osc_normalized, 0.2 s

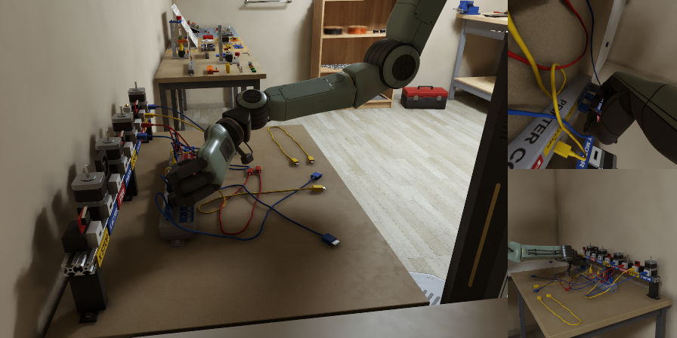R 322 655 64, 49 78 -39, -85 52 -3, 2, tips 22 41 128, 25 71 131, 8 53 88, -13 49 78. Base. Camera -262 1023 434, 62 -65 -43, -73 -69 -1

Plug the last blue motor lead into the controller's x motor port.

[-0.018, -0.020, 0.020, 0.000, 0.000, 0.000, 0.83, 0.000, 0.000, 0.000, -0.003, 0.009, -0.001, 0.000, 0.000, 0.000, 0.000, 0.000, 0.000, 0.000, 0.000, 0.000]
